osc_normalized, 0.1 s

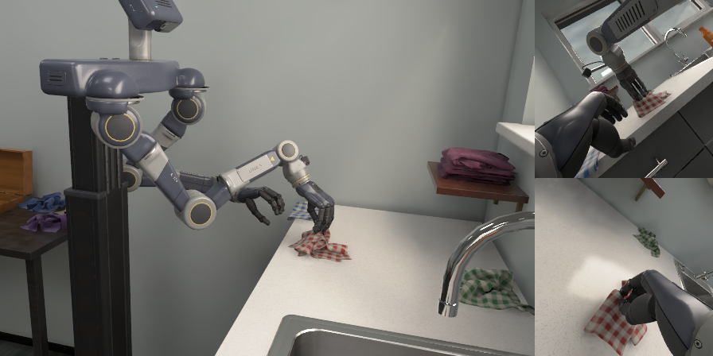R 536 97 963, 0 0 -100, 98 -17 0, 0, tips 17 50 119, 23 60 125, 5 38 121, -12 47 122, -28 49 110. L 375 185 947, 72 -26 -64, -60 22 -77, 39, tips 15 -20 124, 21 -74 125, 4 -74 125, -13 -75 122, -28 -77 109. Base. Camera 690 -1188 1442, -23 94 -25, 97 25 5

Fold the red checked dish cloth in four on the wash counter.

[-0.001, -0.001, 0.028, 0.000, 0.000, 0.000, 1.00, 0.000, 0.000, 0.000, 0.000, 0.000, 0.000, 0.000, 0.000, 0.000, 0.000, 0.000, 0.000, 0.000, 0.000, 0.000, -0.007, -0.032, -0.015, 0.000, 0.000, 0.000, 0.18, 0.000, 0.000, 0.000, 0.000, 0.000, 0.000, 0.000, 0.000, 0.000, 0.000, 0.000, 0.000, 0.000, 0.000, 0.000, 0.000, 0.000, 0.000]
